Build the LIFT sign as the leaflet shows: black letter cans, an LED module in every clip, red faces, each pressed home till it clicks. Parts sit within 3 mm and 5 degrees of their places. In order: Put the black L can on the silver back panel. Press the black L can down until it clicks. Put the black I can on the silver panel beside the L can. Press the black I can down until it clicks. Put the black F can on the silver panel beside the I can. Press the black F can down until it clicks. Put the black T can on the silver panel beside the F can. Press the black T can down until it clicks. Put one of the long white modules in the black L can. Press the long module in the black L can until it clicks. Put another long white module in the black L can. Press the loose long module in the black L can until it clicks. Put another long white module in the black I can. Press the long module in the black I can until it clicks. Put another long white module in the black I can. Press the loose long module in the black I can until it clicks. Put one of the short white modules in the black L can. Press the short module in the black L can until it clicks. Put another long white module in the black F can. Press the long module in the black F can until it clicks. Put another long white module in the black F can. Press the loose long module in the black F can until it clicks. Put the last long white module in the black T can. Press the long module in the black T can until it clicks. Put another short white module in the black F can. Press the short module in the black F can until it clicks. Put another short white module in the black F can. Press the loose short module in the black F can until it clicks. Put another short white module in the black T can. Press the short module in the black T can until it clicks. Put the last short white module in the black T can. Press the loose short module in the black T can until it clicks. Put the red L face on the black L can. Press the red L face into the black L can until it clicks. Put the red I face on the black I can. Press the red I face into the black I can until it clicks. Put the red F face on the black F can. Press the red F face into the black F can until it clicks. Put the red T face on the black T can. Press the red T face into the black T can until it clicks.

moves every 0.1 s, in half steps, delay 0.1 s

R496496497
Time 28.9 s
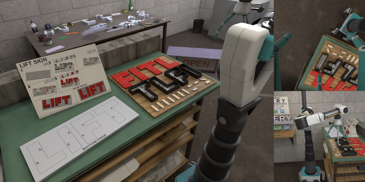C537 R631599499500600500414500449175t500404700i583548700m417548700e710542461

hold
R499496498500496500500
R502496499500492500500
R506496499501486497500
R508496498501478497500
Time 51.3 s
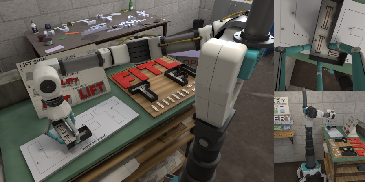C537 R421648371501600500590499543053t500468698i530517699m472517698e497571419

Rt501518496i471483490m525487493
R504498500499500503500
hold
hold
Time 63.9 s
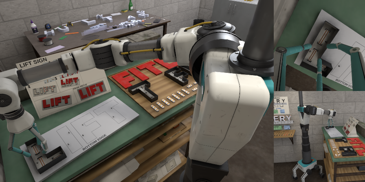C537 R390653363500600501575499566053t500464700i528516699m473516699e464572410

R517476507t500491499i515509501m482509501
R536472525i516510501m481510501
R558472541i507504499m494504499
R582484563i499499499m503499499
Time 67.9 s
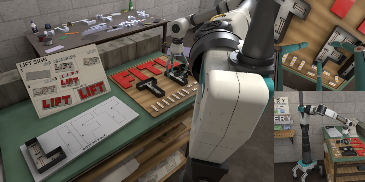C537 R556649498500600500580500560077t500455699i540523700m461522699e617534446

R605496583502502499500
R602498582500502500500
R598498579
R586502567502502499500
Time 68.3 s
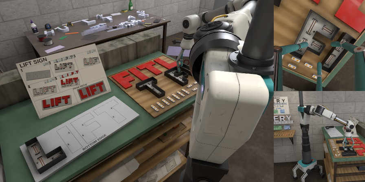C537 R574649513500600500581500559077t500455699i540523700m461522699e619537445

R571504554
R546510535
R525512519
R508510507
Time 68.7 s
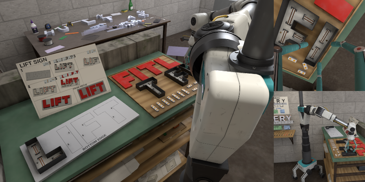C537 R586650522500600500581500558077t500455699i540523700m461522699e618539446

hold
hold
hold
hold
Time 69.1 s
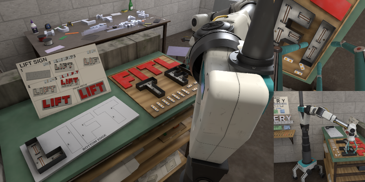C537 R587651523500600501581500558077t500455699i540523700m461522699e618540446

hold
hold
R496498495
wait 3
R496506497
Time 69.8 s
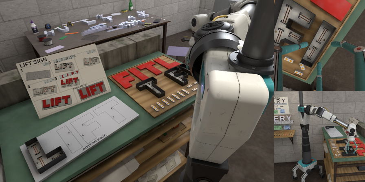C537 R586651523500600501581499558077t500455699i540523700m461522699e618540446

R496516497498500501500
R496526497e489532514
R497530499
R499528498
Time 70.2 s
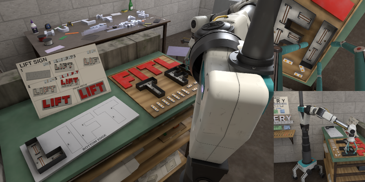C537 R586655523500600500581500558077t500455699i540523700m461522699e617542447

R499524498
R498516496
R498508496
R498502496
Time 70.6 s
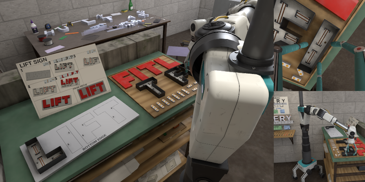C537 R586659523500600500581500558077t500455699i540523700m461522699e617544448

hold
Rt500503500i497498499m502499500
Rt500508500i493495499m507496500
Rt500512500i490494500m510494500
Rt500511500i490494500m510494500
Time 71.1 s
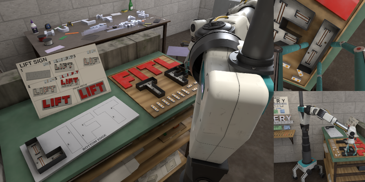C537 R586659523500600500581500558067t500460699i535520699m465520699e617544448

Rt500502500i497498500m502498500
Rt500507498i492494498m508494498
Rt500513497i486490496m514490496
Rt500514497i486489496m515490496
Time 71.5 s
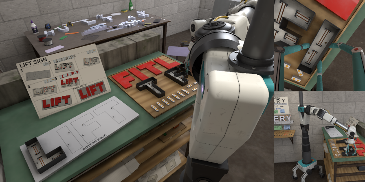C537 R586659523500600500581500558059t500462699i530519699m470519699e617544448

Rt500518497i486487497m514489497
R498494496i489487497m510489498
R498490496t500516497m509488498
R499480498i490486497
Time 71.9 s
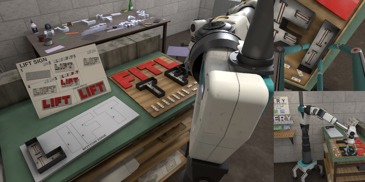C537 R586659523500600500581500558056t500463699i527518699m473518699e617544448

R499470498m508487497
R498460496
R498458496i491486497
R498460496
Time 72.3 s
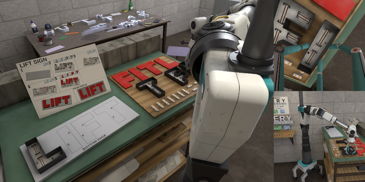C537 R586654523500600500581500558056t500462699i527518699m473517699e618541447

R498470496t500517497i492486497m507487497
R498482496
Ri493486497
hold
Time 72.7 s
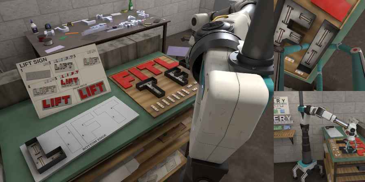C537 R586650523500600500581500558056t500462699i528517699m473517699e618540446

R499496498i494485497m506488498
hold
Ri494486497m505487498
hold
R496492495
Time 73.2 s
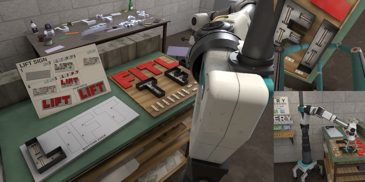C537 R586650523500600500581500558056t500461699i528516699m473516699e618540446

R495484494
R483476484
R465472470
R441474451
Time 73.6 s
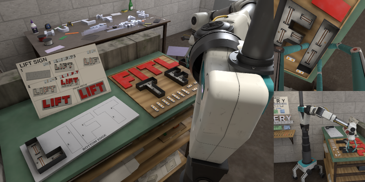C537 R585648522500600500581500558056t500461699i528516699m473516699e619538445

R419482435500498500500e499486498
R402490423e496490502
R394494416e492492506
R390496411e483492515
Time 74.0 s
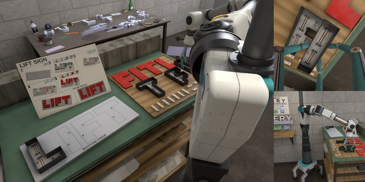C537 R571645511500600500581500559056t500461699i528516699m473516699e619534444

R389498409498498501500e478494519
R389498409e474496524
R390498411e469502528
R390498411500498500500e463506534
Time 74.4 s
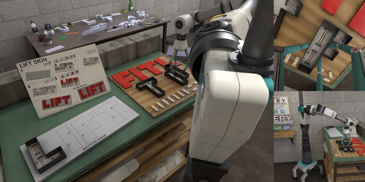C537 R553645496500600500580500559056t500461699i528516699m473516699e616532447

R390496411e458514538
R390496411498496501500e454522542
R390496411
R390498411
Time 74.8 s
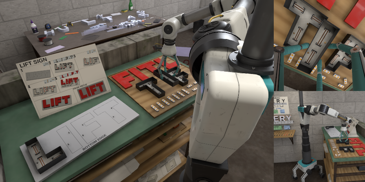C537 R534645481500600500580500561056t500461699i528516699m473516699e608534453

R390498411
R390498411500498500500
R392498410
R392498410500498500500
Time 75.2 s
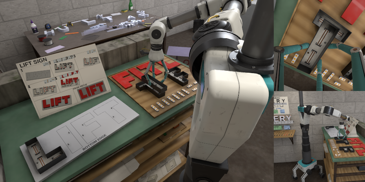C537 R515645466500600500579500561056t500461699i528516699m473516699e595540462

R392496410500498500500
R392496410
R392496410500498500500
R392498410
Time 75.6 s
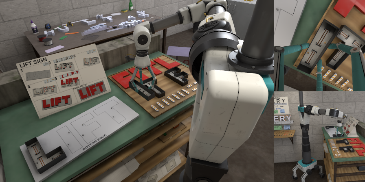C537 R496645451500600500578500562056t500461699i528516699m473516699e577550470

R392498410500498500500
R392496410
R392496410501496502500e366546503
R392496410e366542494
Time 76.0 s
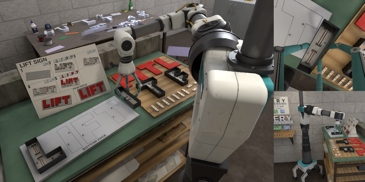C537 R477645436501600500578500563056t500461699i528516699m473516699e553560473

R392496410e366538485
R394496409i493487497m504487497e369536477
R394498409500498500500
R394498411
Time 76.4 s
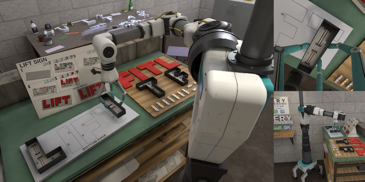C537 R458645421500600500577500564056t500461699i528516699m472516699e528567469

R394498411
R394496411501498502500
R394496409
R394496411
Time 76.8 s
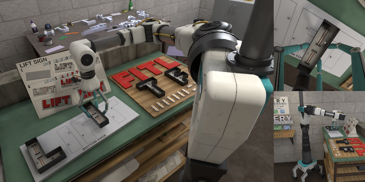C537 R440645406501600500576499565056t500461699i528516699m472516698e506571459

R395498413499498503500
R406498421
R419500430
R442504448501498502500
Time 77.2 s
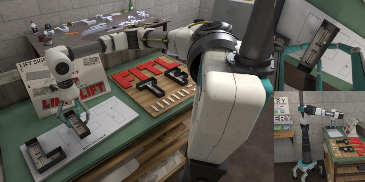C537 R422646391501600500576500566056t500461699i528516699m472516698e489573446

R464510467
R481510485
R494506492
hold
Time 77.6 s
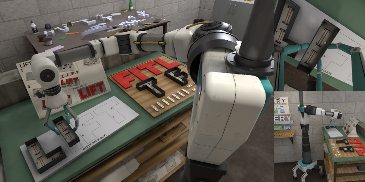C537 R415647386500600500575499566056t500461699i528516699m472516698e484574441

hold
hold
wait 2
Rt500519496m504488498
R505498497
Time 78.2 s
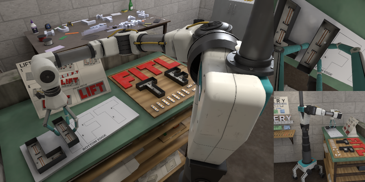C537 R415648386500600500575500566056t500461699i528516699m472516699e485574441

hold
hold
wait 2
R502498499498498501500
R503502501
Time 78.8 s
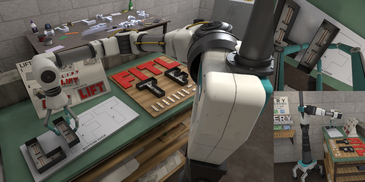C537 R416648386500600500575500566056t500461699i528516699m472516699e485574442

R503516501
R502528499499498503500
R501534497
R501530497
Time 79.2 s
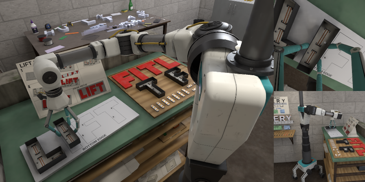C537 R416651386499600499574501567056t500461699i528516699m472516699e486576442

R503524496500500500500
R503516496
R503510496
R501506497
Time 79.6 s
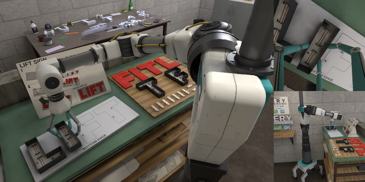C537 R416656386499600499574501567056t500461699i528516699m472516699e486578442

R501506497
hold
hold
hold
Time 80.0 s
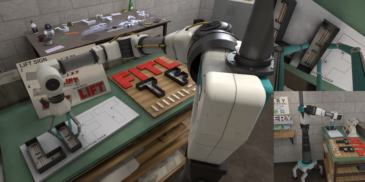C537 R416657386499600499574501567056t500461699i528516699m472516699e486578442

Rt500514497i495491498m504492499
R501498497t500505500i498497500m501497500
Rt500499500i501500500m499500500
Rt500499500i502500500m499500500
Rt500498500i502500500m498501500
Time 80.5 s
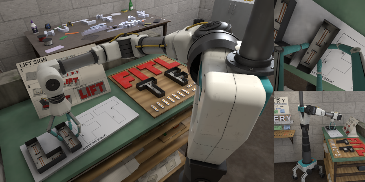C537 R416657386499600499574501567059t500459699i529518699m471517699e486578442

Rt500498500i503500500m497501500
Rt500495500i507503500m493503500
Rt500497500i509504500m491504500
Rt500499500m494503500
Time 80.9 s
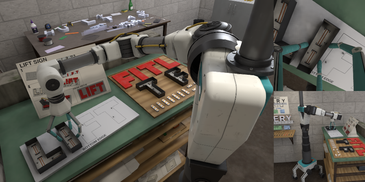C537 R416657386499600499574502567071t500454699i535520699m465520699e486578441

Rt500502500i503501500
R504496498m500500501
R504490498
R502480499t500501500
